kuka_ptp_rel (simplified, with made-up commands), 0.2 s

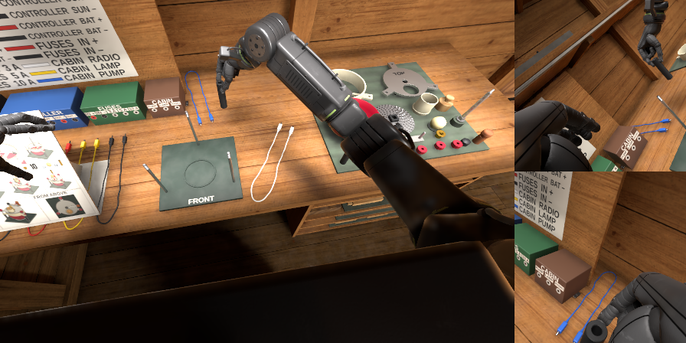R joints 57 14 -45 79 49 -69 34, 624 13 1040, -11 39 -92, 96 29 1, 7, tips 13 25 104, 13 52 105, 5 37 56, -8 34 50, -18 34 45. L joints -27 55 44 126 91 -57 -21, 419 362 1101, 37 -21 -91, -79 45 -42, 81, tips 13 10 103, 18 -89 104, 3 -90 105, -11 -90 102, -24 -88 86. Torso joints 790. Base. Camera 119 -8 1443, 49 -8 -87, -15 -99 0

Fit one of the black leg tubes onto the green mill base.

R: PTP_REL {A1 4.82, A2 -2.82, A3 -6.88, A4 -1.41, A5 0.63, A6 1.67, A7 6.66}
R: GRIP(0.0)
L: PTP_REL {A1 0.03, A2 0.06, A3 -0.01, A4 0.03, A5 -0.02, A6 0.00, A7 0.10}
